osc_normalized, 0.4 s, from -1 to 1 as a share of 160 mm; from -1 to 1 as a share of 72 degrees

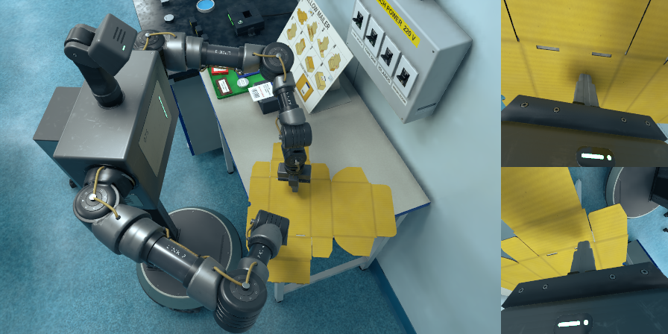R 451 -158 929, 4 23 -97, -100 6 -3, 0. L 524 53 896, 7 -11 -99, 99 -7 8, 0. Base. Camera 485 -594 2121, -9 51 -86, 99 9 -5

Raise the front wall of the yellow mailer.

[-0.509, 0.284, -0.022, -0.001, -0.047, 0.030, 1.00, 0.000, 0.000, 0.000, 0.000, 0.000, 0.000, 1.00, 0.000, 0.000, 0.000]
